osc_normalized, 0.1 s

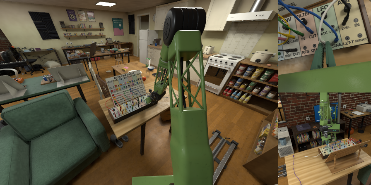R 753 87 864, 50 30 -81, 52 -86 0, 9. Base. Head -2 35. Camera 28 192 1493, 82 -3 -57, -3 -100 0

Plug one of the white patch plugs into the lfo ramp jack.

[0.000, 0.000, 0.000, 0.000, 0.000, 0.000, 1.00, 0.000, 0.000, 0.000, 0.000, 0.000]
